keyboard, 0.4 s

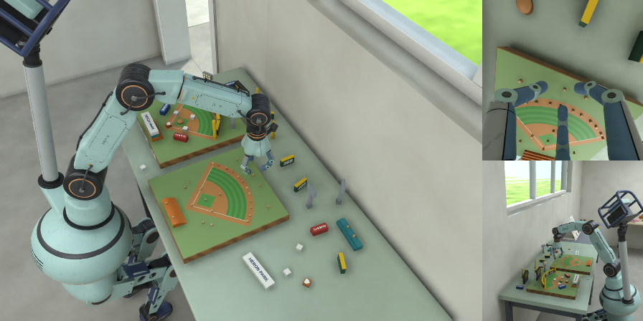R 36 1080 966, -3 100 4, 32 5 -95, 47, tips 0 -35 146, 26 15 146, -25 15 147. Base. Camera 1154, -1 74 68, 100 1 0

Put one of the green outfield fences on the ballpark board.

> d87 w53 i1 q6 x10 thumb 0 2 -1 index -3 -1 -1 middle 3 -3 -1
